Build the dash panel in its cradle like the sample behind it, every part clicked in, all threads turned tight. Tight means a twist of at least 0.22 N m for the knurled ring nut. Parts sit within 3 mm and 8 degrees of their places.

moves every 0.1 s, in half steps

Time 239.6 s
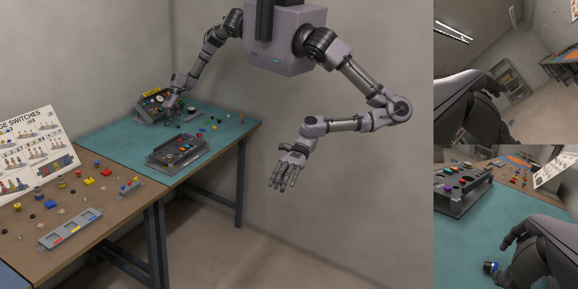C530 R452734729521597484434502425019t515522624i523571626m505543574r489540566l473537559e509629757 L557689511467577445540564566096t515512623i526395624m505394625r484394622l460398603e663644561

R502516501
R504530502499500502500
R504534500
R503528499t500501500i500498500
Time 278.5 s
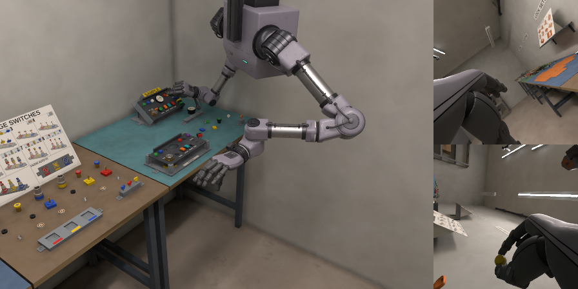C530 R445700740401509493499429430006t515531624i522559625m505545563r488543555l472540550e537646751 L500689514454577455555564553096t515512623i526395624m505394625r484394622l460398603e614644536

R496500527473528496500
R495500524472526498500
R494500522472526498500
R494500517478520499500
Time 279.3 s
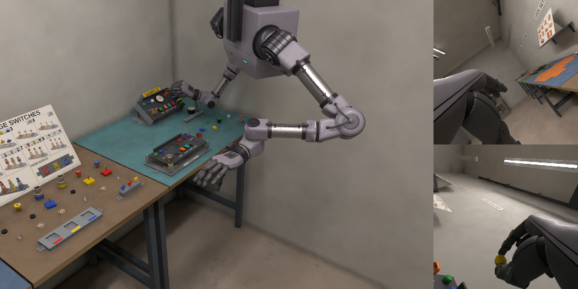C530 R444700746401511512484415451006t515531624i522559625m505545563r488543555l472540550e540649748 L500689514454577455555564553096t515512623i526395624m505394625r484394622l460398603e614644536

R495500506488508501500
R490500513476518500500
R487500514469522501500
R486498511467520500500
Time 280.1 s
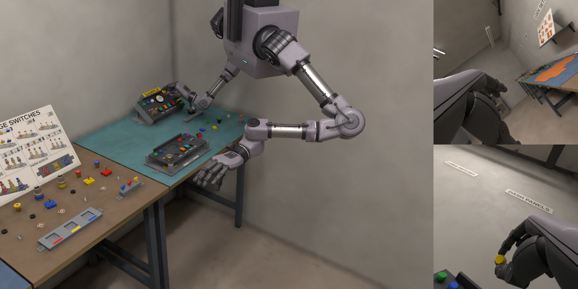C530 R438701750407521529477403497006t515531624i522559625m505545563r488543555l472540550e539651746 L500689514454577455555564553096t515512623i526395624m505394625r484394622l460398603e614644536

R480502495465514499500
R480502491465512499500
R478502486465510499500
R477504483463510499500
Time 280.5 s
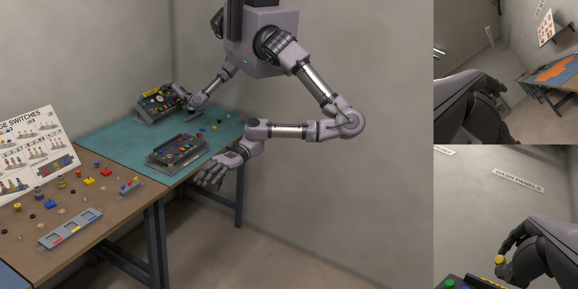C530 R434702749409528531477405521006t515531624i522559625m505545563r488543555l472540550e537652746 L500689514454577455555564553096t515512623i526395624m505394625r484394622l460398603e614644536

R477504478463508499500
R479504473461508498500
R483506470461506498500
R483506466461504498500
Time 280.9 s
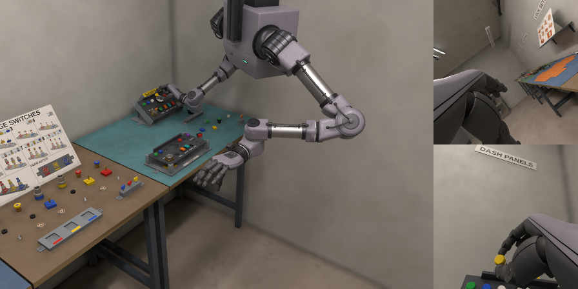C530 R430703742411539525479417552006t515531624i522559625m505545563r488543555l472540550e534654746 L500689514454577455555564553096t515512623i526395624m505394625r484394622l460398603e614644536

R484506464464504497500
R485506460465504495500
R488508455463502494500
R491508452461500493500
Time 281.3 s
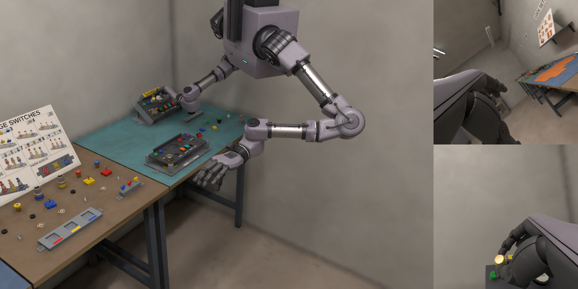C530 R427705732413548515478436573006t515531624i522559625m505545563r488543555l472540550e532655745 L500689514454577455555564553096t515512623i526395624m505394625r484394622l460398603e614644536

R496510450463500494500
R499510449463500494500
R502510444462500491500
R506510443463500490500
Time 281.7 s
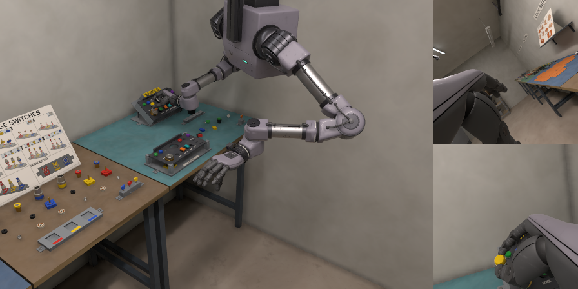C530 R427708720416555501475460588006t515531624i522559625m505545563r488543555l472540550e531657743 L500689514454577455555564553096t515512623i526395624m505394625r484394622l460398603e614644536

R511512441463500490500
R516514441464500488500
R518514440462500487500
R522516442465498486500
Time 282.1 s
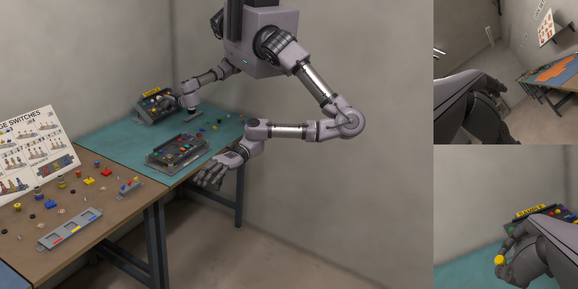C530 R430711708420559488474484595006t515531624i522559625m505545563r488543555l472540550e532659741 L500689514454577455555564553096t515512623i526395624m505394625r484394622l460398603e614644536

R530520443465500484500
R537524449468502483500
R540530465475502482500
R538532484483502484500
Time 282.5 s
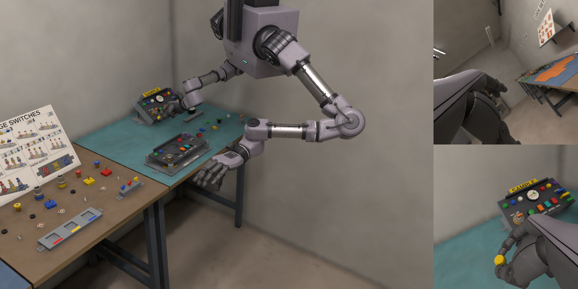C530 R439717697429565474475511596006t515531624i522559625m505545563r488543555l472540550e535660739 L500689514454577455555564553096t515512623i526395624m505394625r484394622l460398603e614644536

R523522497
R509508500498500495500
hold
hold
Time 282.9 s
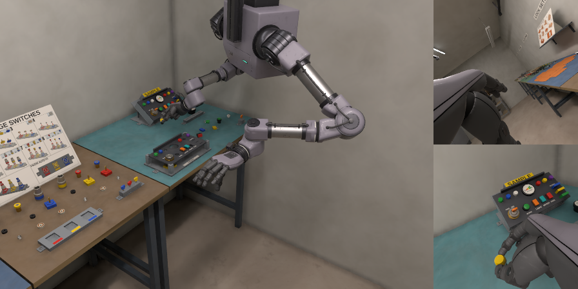C530 R441719697431567473476513596006t515531624i522559625m505545563r488543555l472540550e536659739 L500689514454577455555564553096t515512623i526395624m505394625r484394622l460398603e614644536

hold
hold
B500503498
B501513490
R501502498 B503527480
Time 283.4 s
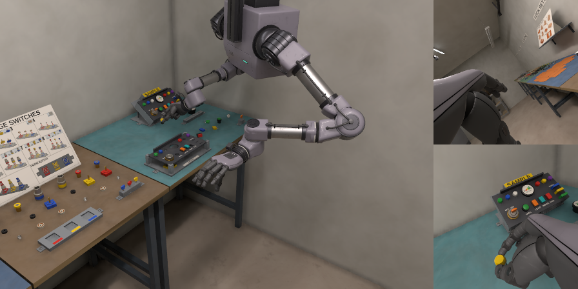C530 R442719697431567474477513596006t515531624i522559625m505545563r488543555l472540550e538659738 L499690514453577456556564553096t515512623i526395624m505394625r484394622l460398603e614644533

B505541470
B507551462
B508558457
B508559456
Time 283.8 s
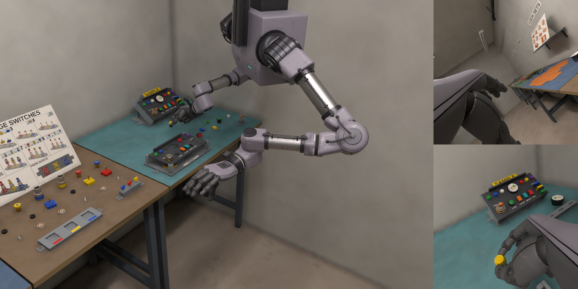C530 R455719687428567481487513598006t515531624i522559625m505545563r488543555l472540550e554659718 L491689499449577461561564546096t515512623i526395624m505394625r484394622l460398603e608644507

Rt502514496i499488496 B508557457
B507552461
B505544467
B504532476
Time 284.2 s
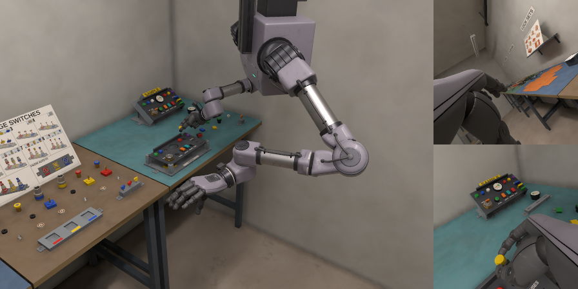C530 R467719675426567490499514599005t514532624i522560626m505545563r488543555l472540550e570659694 L481689484445577467566564539096t515512623i526395624m505394625r484394622l460398603e598644478

B502517487
hold
hold
hold
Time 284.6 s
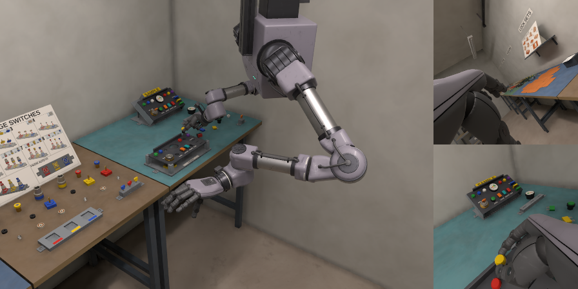C530 R470719673426567492501513599005t514532624i522560626m505545563r488543555l472540550e572659689 L479689482444577469567564537096t515512623i526395624m505394625r484394622l460398603e595644473

hold
hold
hold
R502516501
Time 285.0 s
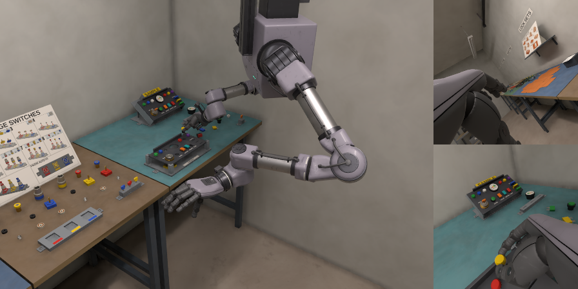C530 R470719673426567492501513599005t514532624i522560626m505545563r488543555l472540550e572659690 L479689482444577469567564537096t515512623i526395624m505394625r484394622l460398603e596644473

R502532501
R503536499
R503530499
R502518501
